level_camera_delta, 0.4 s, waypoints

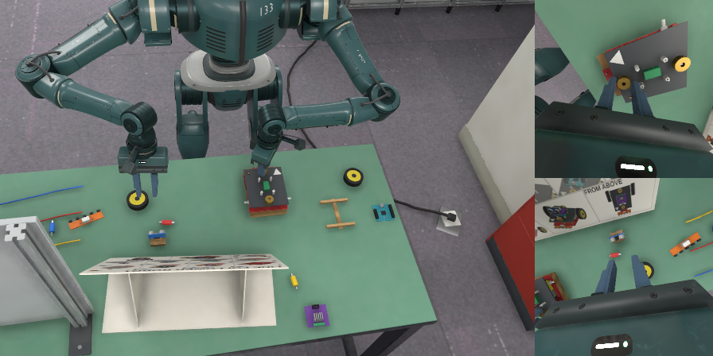R -203 1038 639, 2 95 -32, -100 -1 -7, 28. L 97 1110 783, 0 100 0, -40 0 -92, 27. Base. Camera 1194, 8 83 56, 100 -9 0

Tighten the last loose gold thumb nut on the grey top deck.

R500500500 L500511500500452500500 B500500500
